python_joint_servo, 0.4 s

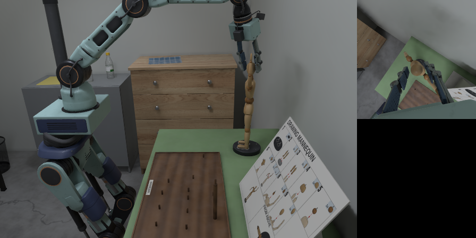R joints -1 44 -3 49 17 75 -52, 720 61 372, 23 24 -94, 75 -66 2, 52. Torso joints 384. Base. Camera 531 -1087 630, -8 92 -38, 100 7 -4
arm.servo_j([-0.010, 0.762, -0.044, 0.847, 0.288, 1.304, -0.914])
arm.gripper.move(0.052)
torso.move(0.384)
base.move(0.000, 0.000, 0.000)

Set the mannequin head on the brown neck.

arm.servo_j([0.009, 0.709, -0.043, 0.808, 0.284, 1.397, -0.905])
arm.gripper.move(0.068)
